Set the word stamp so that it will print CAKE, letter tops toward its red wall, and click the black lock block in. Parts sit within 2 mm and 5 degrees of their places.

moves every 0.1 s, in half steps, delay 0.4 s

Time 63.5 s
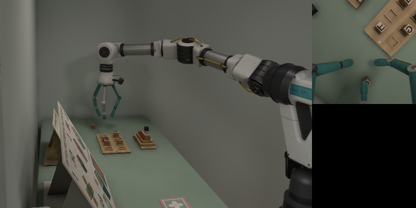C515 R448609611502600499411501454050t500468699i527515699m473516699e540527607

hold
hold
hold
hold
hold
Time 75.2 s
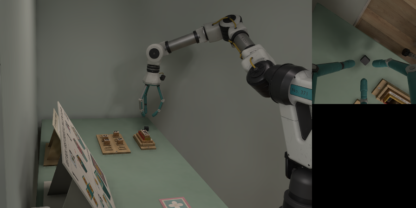C515 R499607624493600500538503408038t500473699i522512698m478512698e587500622

R516524498537424568500
R514524497541430567500e638644506
R512524499544440561500e627666495
R510524499543450555500e610682483
R508522497538462546500e589672473
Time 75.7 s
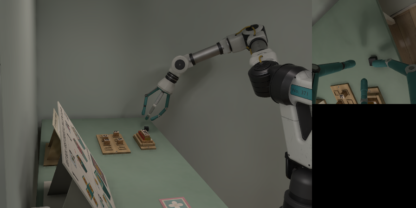C515 R500611624450587497573540444041t500473700i523513699m477514699e615508626

R505518492532472537500e563642470
R503514492525480529500e536588478
R500516496520486520500e517548488
R502518502513492513500e505524494
Re500516498
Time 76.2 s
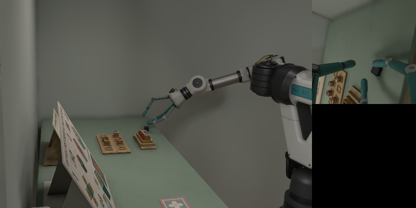C515 R500614624421561493561579490041t500473700i523513699m477514699e641539625

R502504500504500502500
R502498498
hold
hold
hold
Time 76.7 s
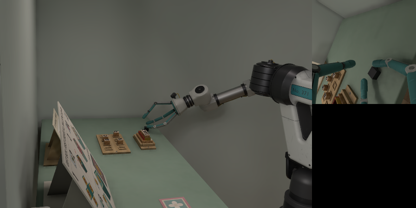C515 R500617623414551493551586504041t500473700i523513699m477514699e647550621

hold
R498496498
hold
hold
R498498498
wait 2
R500508496
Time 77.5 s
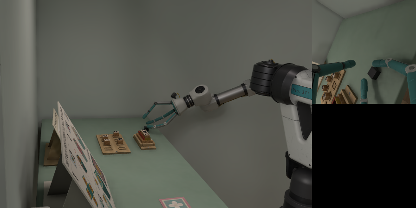C515 R500617623415551493551586504041t500473700i523513699m477514699e647549622

R502518496
R502524496
R502522498
R500514498
R500506498
hold
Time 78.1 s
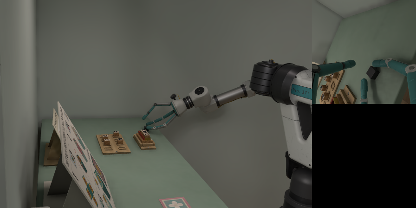C515 R500619623414551493551586504041t500473700i523513699m477514699e646550622

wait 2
R500496498500502500500t500507499i496498500m505497500
Rt500512499i491495500m510494500
Rt500511500i490494500m510494500
R502498498t500503499i496497499m504497499
Rt500505498i492496497m508496497
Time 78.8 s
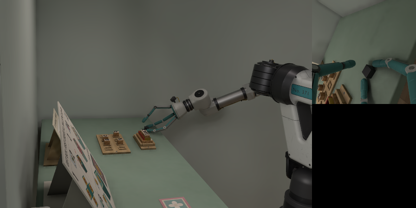C515 R500622623415551493551586504041t500473700i523513699m477514699e646554621

Rt500505498i491496496m509496496
R500498498t500506499i490496497m510495497
R500496498
R500482498498500498500
R500464498493502493500
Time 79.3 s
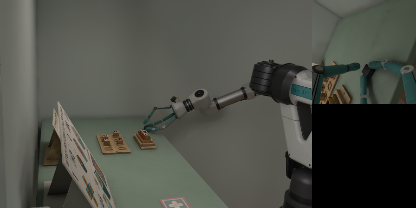C515 R500622623414551494551586504021t500485698i516508699m484508699e646553621

R497444494480508480500m510499497e459392526
R493434489465514466500e429344531
R488434481454520455500e403320524
R485440472449524447500e390334513
R484448464448530440500e379356502
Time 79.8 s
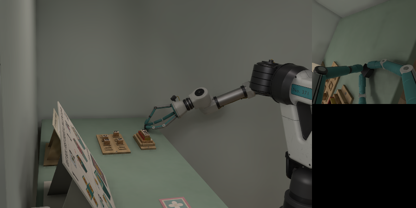C515 R500620623415552494552585502015t500491697i516506698m485504699e646550622

R480454458448534434500e368374493
R479460454449540430500e353388485
R477466449451544425500e341408478
R475474449456548421500
R475482447462550420500
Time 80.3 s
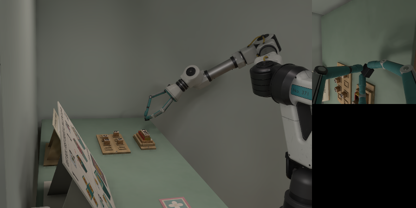C515 R499608619434574485574560470015t500491697i516506698m485504699e627514626

R475490445466550418500
R476496443472548419500
R477504445478546421500
R479512448485542428500
R485522454490536437500
